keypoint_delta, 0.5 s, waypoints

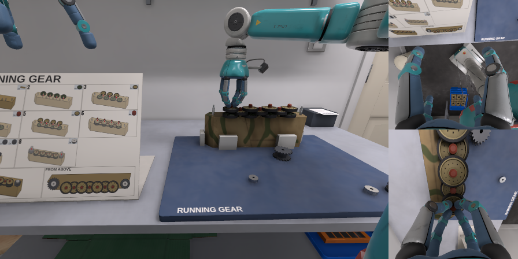R 119 105 510, -1 100 -1, -69 -2 -73, 11, tips 0 -12 123, 12 0 123, 0 13 124, -12 0 124. L -193 -35 190, 0 100 0, 73 0 68, 126, tips 0 73 123, 73 0 123, 0 -73 123, -73 0 123. Base. Head -43 21. Camera 1077, 0 36 93, 100 0 0

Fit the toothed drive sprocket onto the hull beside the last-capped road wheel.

R565485465535500535468499465t500476500i525500500m500525500r476500499 L500500500500500500500500500 B500500500
